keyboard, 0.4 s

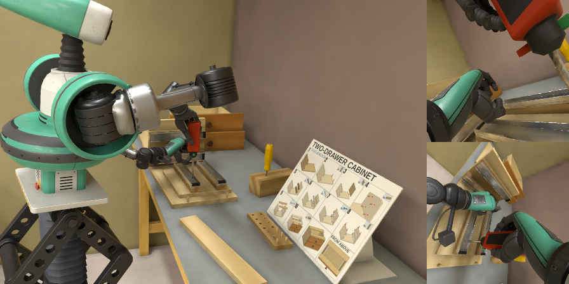R -63 430 1392, 39 92 0, -3 1 100, 36, tips 8 17 124, 20 66 124, 4 69 124, -12 71 121, -29 64 109. L -55 536 1529, 66 57 48, -33 80 -50, 10, tips 17 -29 106, 18 -65 108, 7 -44 74, -10 -40 66, -21 -39 60. Base. Camera 646, 2 30 95, 100 -5 0

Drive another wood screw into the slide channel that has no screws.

R> r9 x15 thumb -2 0 1 little 1 1 0
